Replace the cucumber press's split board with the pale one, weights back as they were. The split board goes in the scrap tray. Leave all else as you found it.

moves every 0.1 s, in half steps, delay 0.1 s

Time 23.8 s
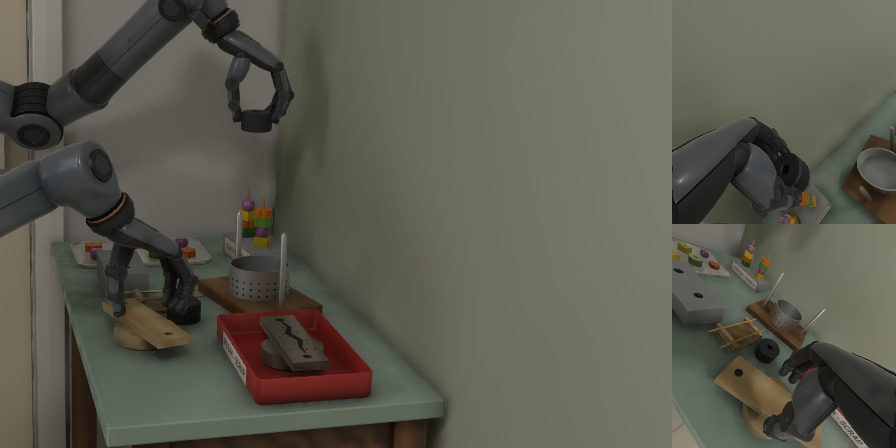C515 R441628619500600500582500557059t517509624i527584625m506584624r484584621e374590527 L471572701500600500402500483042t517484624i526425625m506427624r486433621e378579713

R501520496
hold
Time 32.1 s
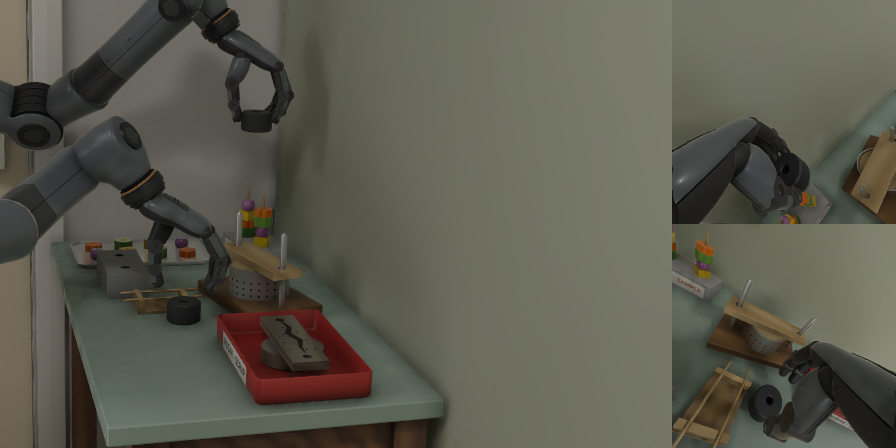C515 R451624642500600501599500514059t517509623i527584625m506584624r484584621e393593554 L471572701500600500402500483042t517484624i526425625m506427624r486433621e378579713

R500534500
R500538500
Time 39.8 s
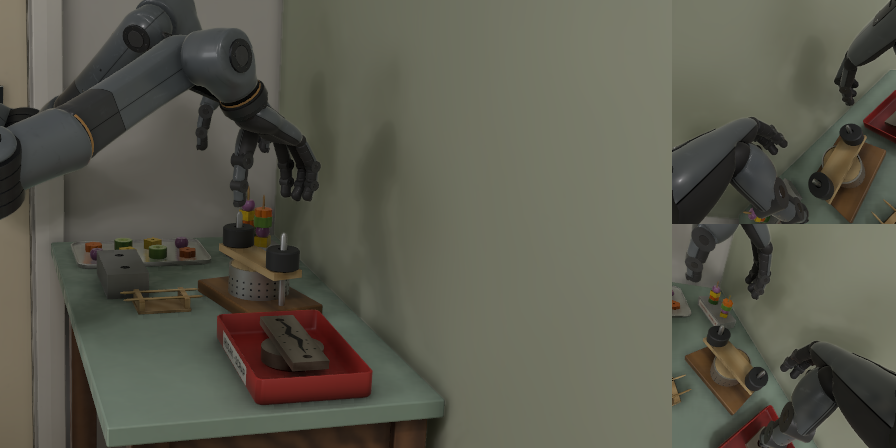C515 R479588635500600500571500570079t516499624i528594625m506595625r483595621e403570557 L463581683500600500402500483080t516501624i528406625m506405625r483405621e376589708

hold
hold
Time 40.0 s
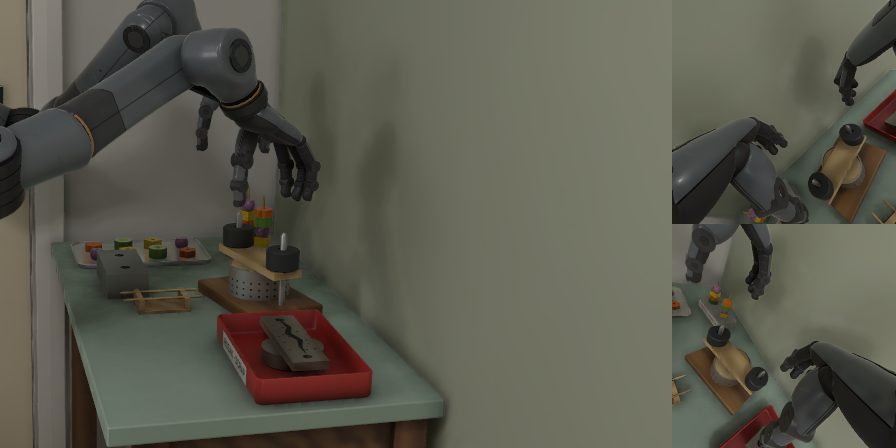C515 R479589635500600500571500570079t516499624i528594625m506595625r483595621e403570557 L463581682500600500402500483080t516501624i528406625m506405625r483405621e375589708

hold
hold
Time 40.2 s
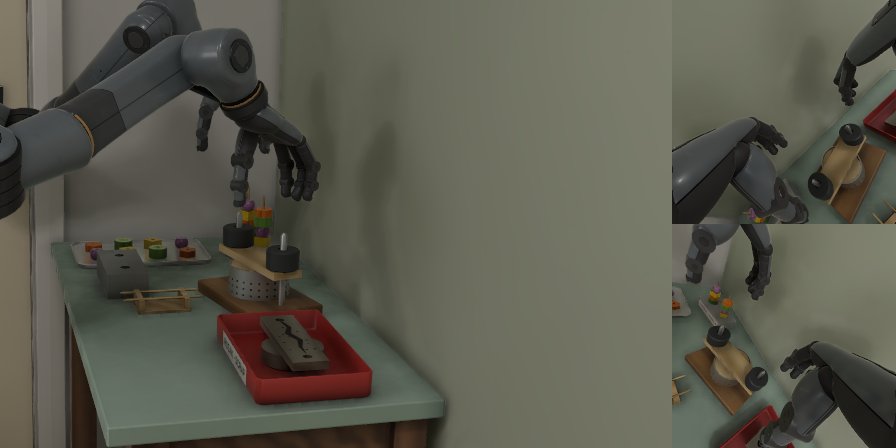C515 R479589635500600500571500570079t516499624i528594625m506595625r483595621e403570557 L463581682500600500402500483080t516501624i528406625m506405625r483405621e375589708

L500500500
hold
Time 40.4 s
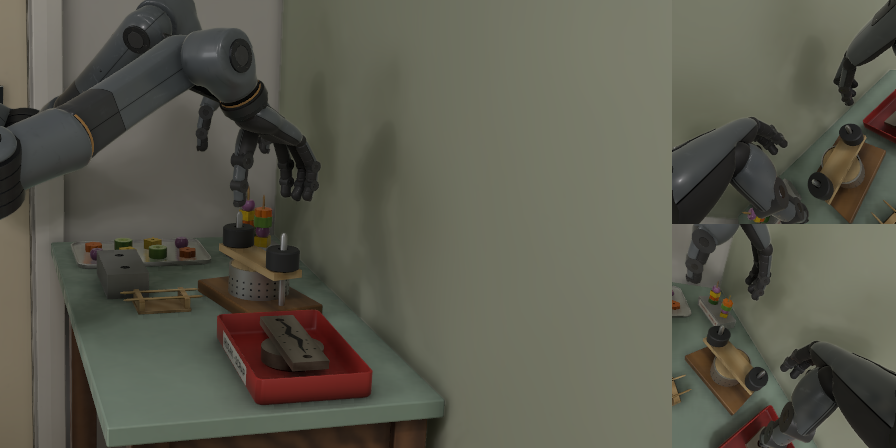C515 R479588635500600500571500570079t516499624i528594625m506595625r483595621e403570557 L463581682500600500402500483080t516501624i528406625m506405625r483405621e375589708

hold
hold
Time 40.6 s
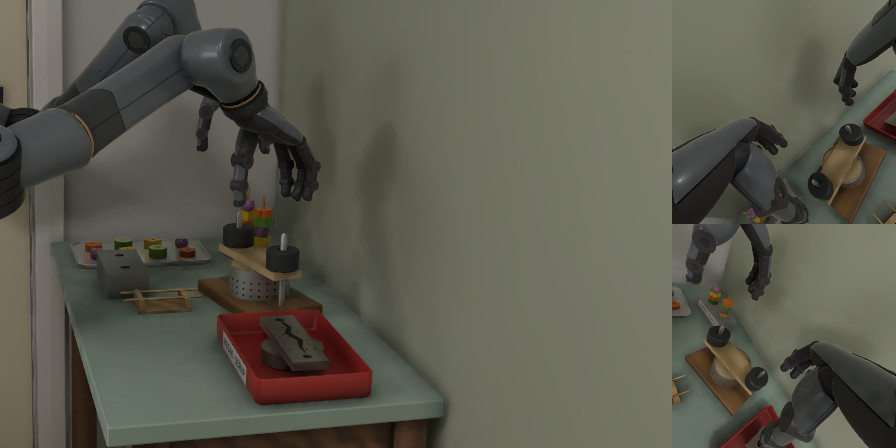C515 R479588635500600500571500570079t516499624i528594625m506595625r483595621e403570557 L463581682500600500402500483080t516501624i528406625m506405625r483405621e375589708

hold
hold
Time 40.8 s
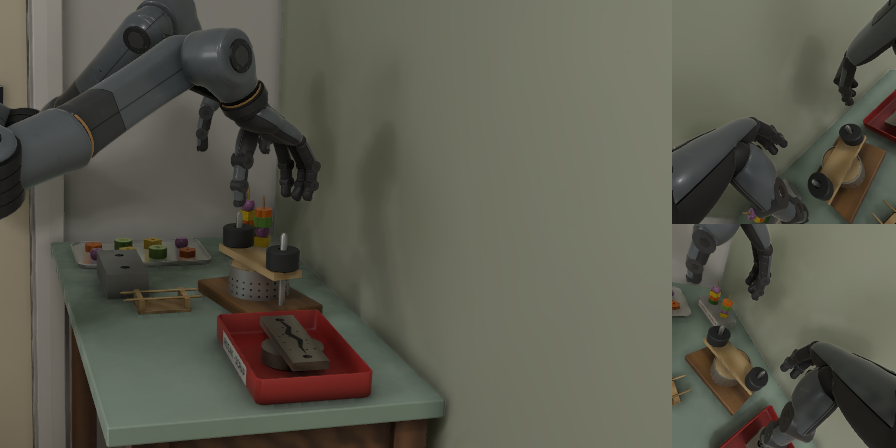C515 R479588635500600500571500570079t516499624i528594625m506595625r483595621e403570557 L463581682500600500402500483080t516501624i528406625m506405625r483405621e375589708

done
